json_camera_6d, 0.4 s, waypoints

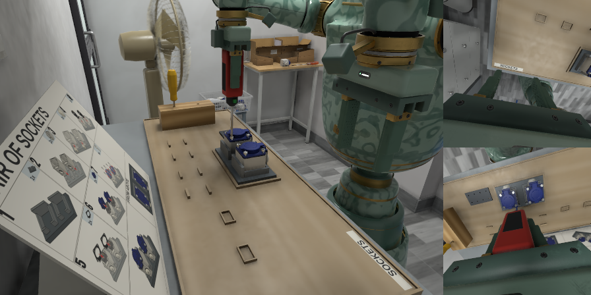R 22 -160 688, 0 90 43, 31 41 -86, 42. L 196 4 401, 1 89 46, -31 -43 85, 62. Base. Camera 1236, -2 -90 -44
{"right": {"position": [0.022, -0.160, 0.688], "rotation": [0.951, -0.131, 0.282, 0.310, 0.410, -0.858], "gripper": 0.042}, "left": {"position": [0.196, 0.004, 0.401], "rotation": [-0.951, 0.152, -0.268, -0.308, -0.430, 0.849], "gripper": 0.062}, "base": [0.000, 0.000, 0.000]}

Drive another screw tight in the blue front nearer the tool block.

{"right": {"position": [0.024, -0.149, 0.695], "rotation": [0.950, -0.146, 0.275, 0.311, 0.416, -0.855], "gripper": 0.032}, "left": {"position": [0.194, 0.004, 0.400], "rotation": [-0.951, 0.153, -0.268, -0.308, -0.430, 0.849], "gripper": 0.062}, "base": [0.000, 0.000, 0.000]}
